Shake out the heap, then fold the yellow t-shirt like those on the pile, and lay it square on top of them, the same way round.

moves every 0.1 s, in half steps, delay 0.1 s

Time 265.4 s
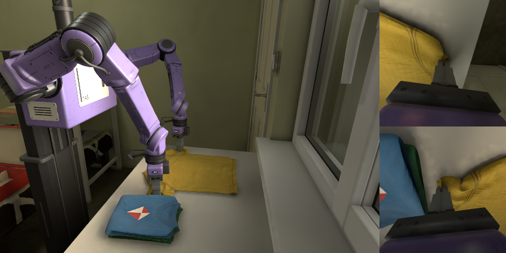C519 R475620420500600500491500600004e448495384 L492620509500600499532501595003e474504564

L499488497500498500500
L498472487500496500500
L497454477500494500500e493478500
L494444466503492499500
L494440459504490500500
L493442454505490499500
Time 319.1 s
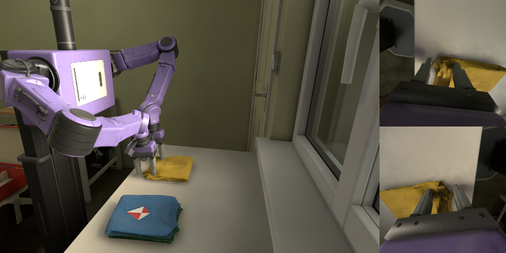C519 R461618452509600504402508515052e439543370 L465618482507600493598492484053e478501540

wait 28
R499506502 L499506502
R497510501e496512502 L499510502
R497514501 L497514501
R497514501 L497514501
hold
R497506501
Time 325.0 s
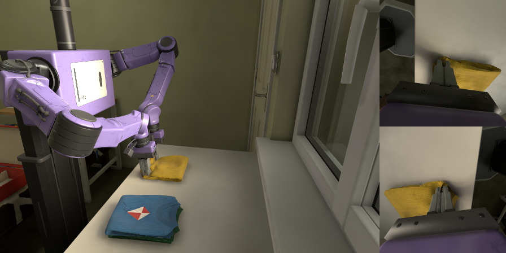C519 R461617452509600504402509515004e439542370 L465617483507600493598492485006e477499541

R507464500 L507464500
R505472499 L505472499
R503484499
L501492498
hold
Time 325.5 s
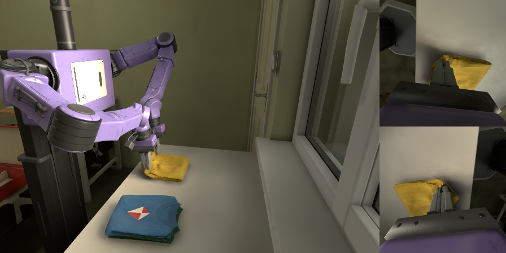C519 R462611451509600504402508515004e440540369 L467611483508599493598492485005e476496543

hold
hold
R503490499 L504490500
R507480500502500501500 L510480499
R515466498501500503500 L515466498501500503500
R521456496 L521456496
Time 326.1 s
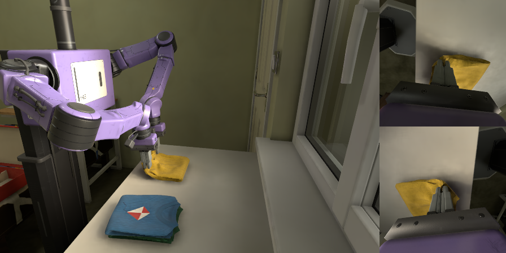C519 R463610451509600504402509515004e440539369 L467610482508599493598491485005e475495543

R526448495500500504500e505474499 L526448495501500505500
R528446496501500505500 L528446496
R531446495 L531446495500500504500e484482530
R533448496501500505500 L531448495500500504500e486488531
R535450495 L536450494500500504500
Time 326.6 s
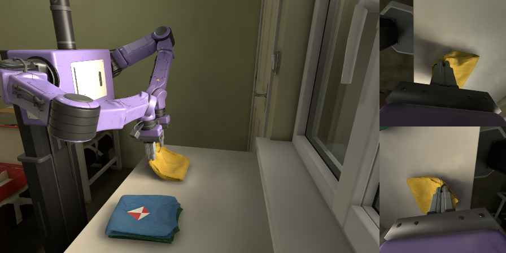C519 R468599451506600504401506515004e441532368 L473599481505600494599494485005e472489549

R538450495501500505500 L539452493500500504500
R542452492 L544452493499500506500
R544452493503500507500 L544454493499500506500
R541452494e505480503 L541452494499500506500
R536452494504500505500e503482502 L535452495
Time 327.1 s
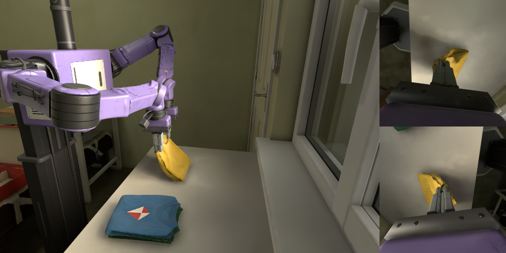C519 R476589449503600506401502515004e443527369 L481589480501600493599498485005e470488553

R531450495e503480502 L531448495500500504500
R526446495e503474502 L526446495
R521444496502500501500e503472502 L521444496499500502500
R518440497502500501500e503472502 L518442497
R515440498 L515440498
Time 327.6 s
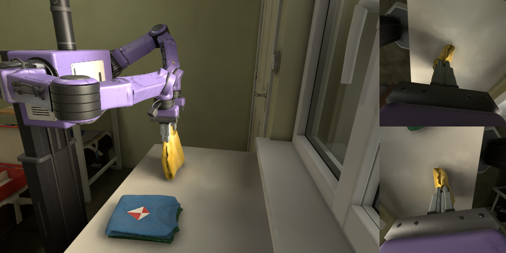C519 R482579448501600507401500515004e443522370 L486579479499600493599500485005e467486556

R513438498502500501500 L513440498499500502500
R508446498 L508446498497500501500
R504456500 L504456500e487494513
R502472501 L502472501
L500486500
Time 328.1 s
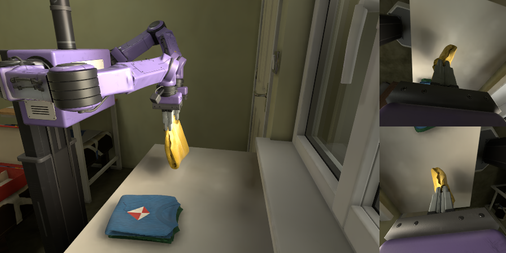C519 R484568448501600508401500515004e443516370 L488568479499600491599500485005e464483558

hold
hold
hold
hold
hold
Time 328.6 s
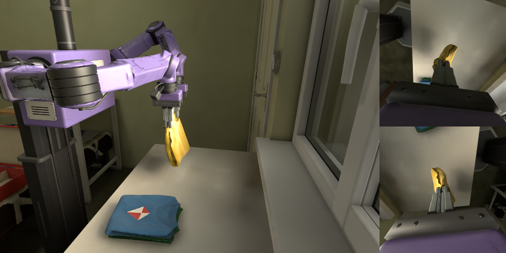C519 R484567448501600508401500515004e443516370 L488567479499600491599500485005e464483558

hold
hold
hold
hold
L500498500
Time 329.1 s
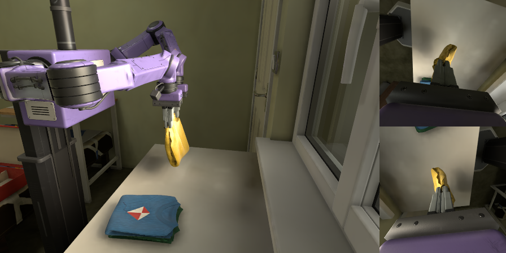C519 R484567448501600508401500515004e443516370 L488567479499600491599500485005e464483558

B503500492
B509500476
R502500497 L502500497 B515499457
R504502493502500501500 B520499444
B522499440
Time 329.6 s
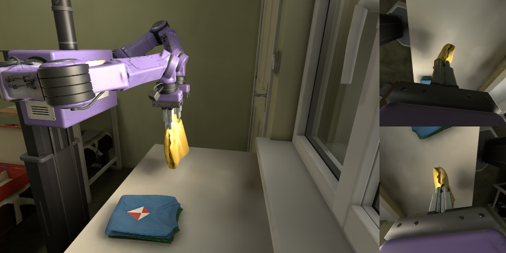C519 R486567439502600508403500524004e437516362 L492567469498600491597500476005e478483547

B520499445
R497500501 B516499456
B509500474
hold
R499498506 L499498506
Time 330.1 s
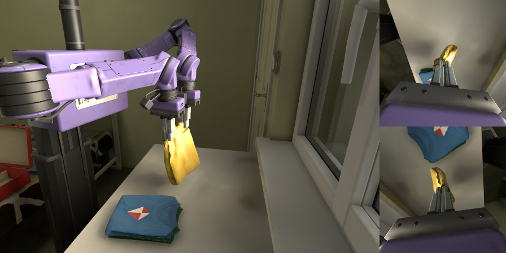C519 R487567419503600508408499539004e428516353 L498567448496600492592500461005e494483531

hold
hold
hold
hold
hold
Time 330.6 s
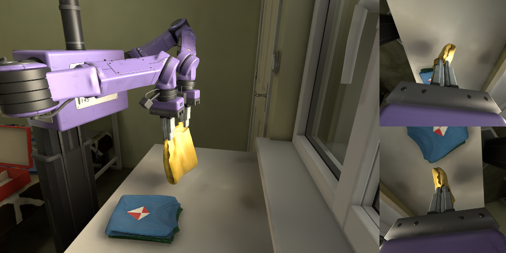C519 R487567420503600508408500538004e428516354 L498567449497600492592500462005e493483532

hold
hold
hold
hold
R490500489501498503500 L490500489501498503500
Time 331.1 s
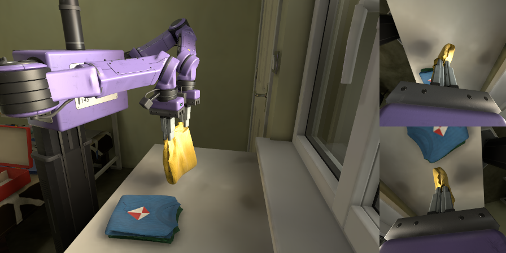C519 R487567420503600508408500538004e428516354 L498567449497600492592500462005e493483532

R481502477501496505500 L476502478501496505500
R466502459503492511500 L458502461503492511500
R455504443503490514500 L443504447503488514500
R446504435504486516500e448510462 L432504438504488516500
R443504431504486516500 L428504434504486516500e501500428
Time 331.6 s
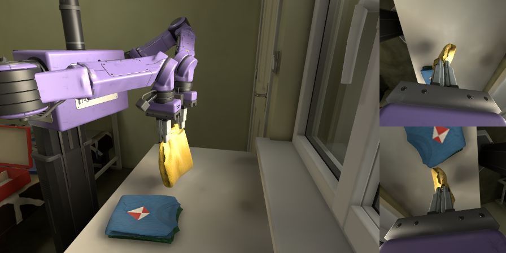C519 R481568414497600509406494534004e422516349 L492568443492599493594506466005e493481523

R443504431504486516500 L428504434504486516500
R443506431503486518500 L430506435503486518500
R443504431503486518500 L429504436503486518500
R443504431503484518500 L428504434503486518500
R443504431503484518500 L428504434503484518500
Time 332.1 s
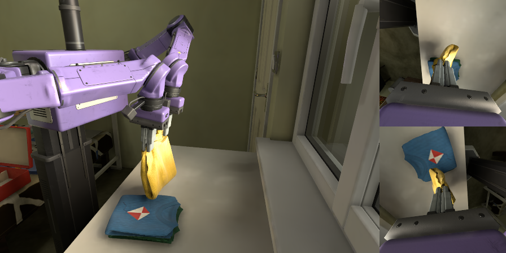C519 R470569400485598511405483525004e410517342 L478568430481598495595518476005e493482508

R443504431503484518500e447506480 L428504434503484518500e493516433
R443504431503486518500 L428504434503486518500e492518435
R443504431505486519500 L430504435503486518500e490520436
R443504431505486519500 L428504434501486517500e487522436
R443504431504486516500 L430504435502486515500e485522440
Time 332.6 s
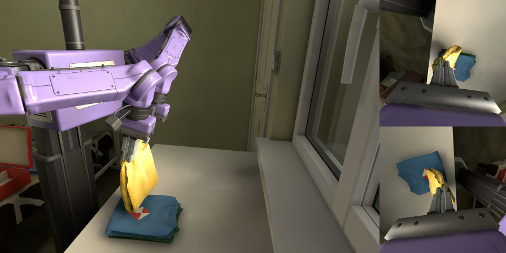C519 R459569386472595512405471514004e400518338 L464569416470595495595529486005e491485495

R452502441503488514500 L438502444503486514500
R460502453502490513500 L452502455503490511500
R475502471 L470500473502492508500
R489500487500496504500
hold
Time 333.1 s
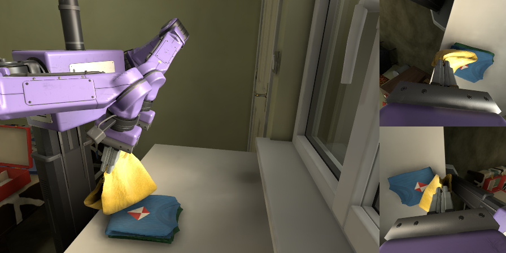C519 R451570376464593512407463507004e393518337 L454570407463593494593537493005e488488487

L497500501499500502500
hold
hold
hold
hold
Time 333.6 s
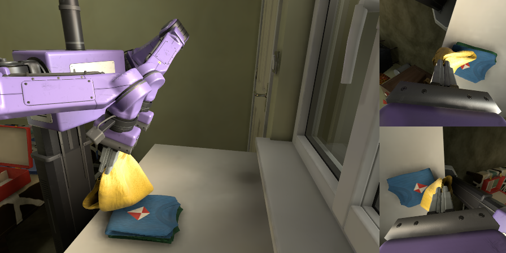C519 R451570375464592511407463506004e393518337 L453570407462592494592537494005e488488487

hold
hold
hold
hold
hold
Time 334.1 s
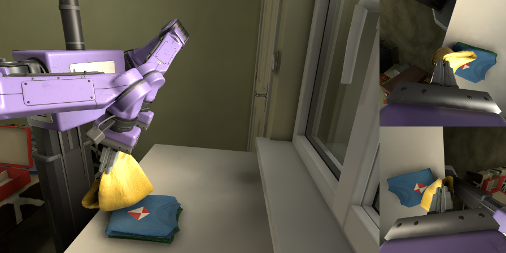C519 R451570376464592511407463507004e393518337 L453570407462592494592537493005e488488487

hold
hold
hold
hold
hold
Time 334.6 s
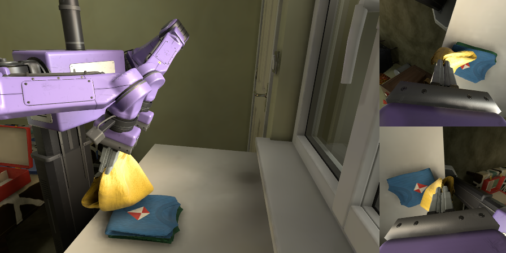C519 R451570376464592511407463507004e393518337 L453570407462592494592537493005e488488487

hold
hold
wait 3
R500484507500498496500 L503484507500498496500
R503466514501500491500 L505466515499500490500
R507452527499500486500 L509452528498500485500
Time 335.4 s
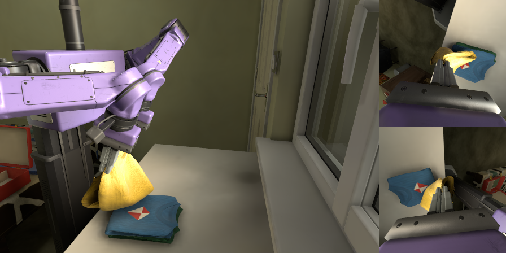C519 R451568376465593511407465506004e393517337 L454568407464593494593536494005e488486488

R511448539498502480500 L511448539498502480500
R516460551498506480500 L517460550498506480500
R522478557497512482500 L524478557499512483500
R525492564498516485500e525500505 L531492561498516485500e506478552
R530500567498516485500e532504505 L536500564498516485500e510484557
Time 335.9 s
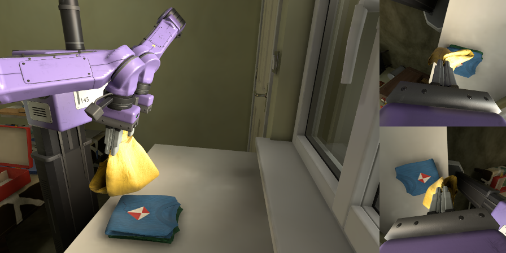C519 R454561386478597511404476512004e394514337 L457561417476597493596524488005e486477497

R531502572498516485500e539502509 L541502569498516485500e511486563
R534502576498516485500e547500512 L545502573498518485500e510488569
R535502582498518485500e554496516 L551502579498518485500e511492574
R539504586498518485500e560496520 L558504582498518485500
R543506591498518485500e570492528 L565506586498518485500
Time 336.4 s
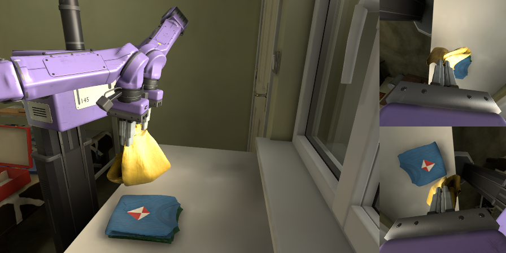C519 R461562401489599510404487523004e404514340 L466562431485599493596513476005e488475511

R548508596498518485500e577492535 L570508589498518485500
R550508600498518485500e581496539 L575510594498518485500
R552508601498518485500e585494549 L578510596498516485500
R548508591497514486500e576496545 L570510586498514487500
R539508575497512489500 L558508570499512490500
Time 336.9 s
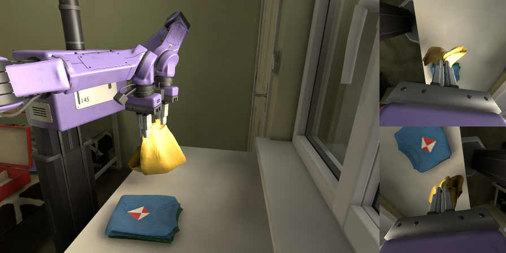C519 R470564420499600509406496535004e420513348 L481564449494599492594503465005e490477531

R525506548 L539506544500508493500
R513504524500504496500
hold
hold
hold
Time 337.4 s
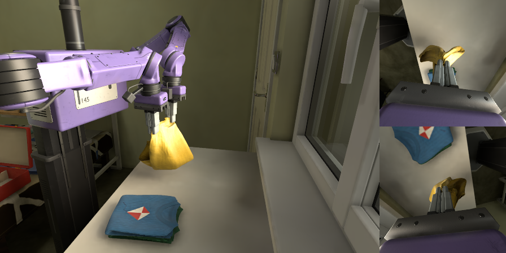C519 R474564426503600508407499538004e425512352 L486564455496600492593500462005e490479537

hold
B500500501
B500500510
B500500526
L499498502 B500500544
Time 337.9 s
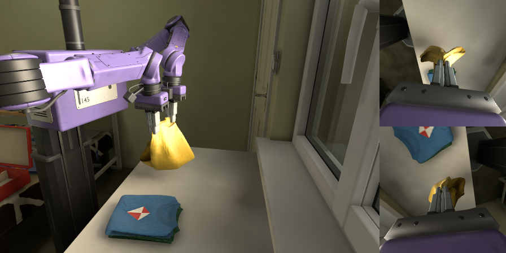C519 R475564428503600509406499535004e429512353 L486564457497600492594500465005e487479540

R502498504498500499500 L501500505 B500500556
B500500560
R501500503 B500500555
R498500499 B500500541
B500500522
